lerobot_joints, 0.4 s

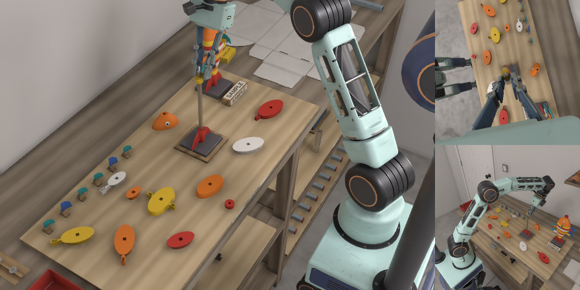R joints 20 33 -6 68 21 89 -117, 554 -138 271, 0 33 -94, 100 -1 -1, 19. Torso joints 353. Base. Camera -76 821 1121, 37 -61 -70, -85 -52 0
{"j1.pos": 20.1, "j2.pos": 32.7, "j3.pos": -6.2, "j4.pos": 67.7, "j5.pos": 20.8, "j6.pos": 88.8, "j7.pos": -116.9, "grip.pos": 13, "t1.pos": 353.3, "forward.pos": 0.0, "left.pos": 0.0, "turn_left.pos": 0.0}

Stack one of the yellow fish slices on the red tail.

{"j1.pos": 20.2, "j2.pos": 35.1, "j3.pos": -5.4, "j4.pos": 75.5, "j5.pos": 20.6, "j6.pos": 79.1, "j7.pos": -119.8, "grip.pos": 10, "t1.pos": 353.3, "forward.pos": -0.2, "left.pos": 0.1, "turn_left.pos": 0.0}
